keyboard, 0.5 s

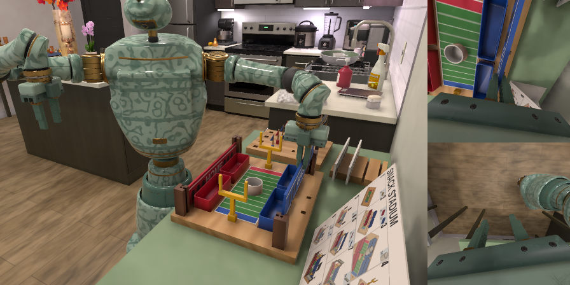R -477 294 802, 0 100 0, 20 0 98, 46. L 255 408 749, 0 100 0, 89 0 -45, 6. Base. Camera 566, 0 41 91, 100 0 0

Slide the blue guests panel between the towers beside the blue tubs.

L> f49 x6
